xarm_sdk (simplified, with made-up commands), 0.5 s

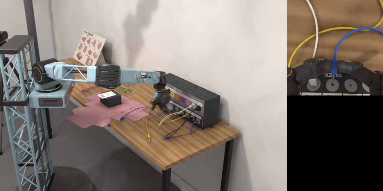R 780 93 52, 21 18 -96, -59 80 2, 6, tips 0 -17 158, 30 106 172, 0 12 160, -30 95 176. Base. Camera 612 -1929 1112, 1 91 -42, 100 -1 0
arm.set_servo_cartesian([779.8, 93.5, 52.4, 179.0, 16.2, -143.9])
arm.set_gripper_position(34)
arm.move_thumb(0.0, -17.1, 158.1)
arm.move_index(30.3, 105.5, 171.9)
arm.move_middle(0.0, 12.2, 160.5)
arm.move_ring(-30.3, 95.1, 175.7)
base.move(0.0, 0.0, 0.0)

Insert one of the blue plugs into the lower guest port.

arm.set_servo_cartesian([792.2, 102.4, 53.7, 179.2, 14.8, -143.8])
arm.set_gripper_position(0)
arm.move_thumb(0.0, 1.9, 145.1)
arm.move_index(30.3, 108.6, 169.7)
arm.move_middle(0.0, -16.8, 139.5)
arm.move_ring(-30.3, 96.1, 175.7)
